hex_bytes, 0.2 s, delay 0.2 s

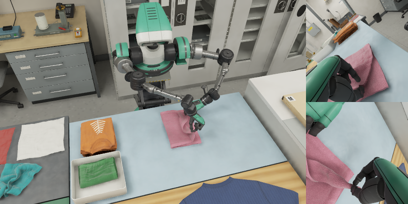R 232 1181 923, -22 92 -33, 95 28 16, 0, tips 15 40 123, 16 55 124, 7 45 64, -10 42 57, -22 41 52. L 224 1253 1118, -27 96 -7, 93 28 25, 4, tips 16 -33 123, 16 -59 124, 7 -44 71, -10 -40 63, -21 -39 56. Base. Camera 2077, 0 71 70, 100 1 0

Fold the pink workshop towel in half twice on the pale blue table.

800800800800800800FFF8008008008008008008008008008008008008008008007FC78180E8D07FE7FFD978008008008008008008007F880F80180B80D7FE7FE80E800800800
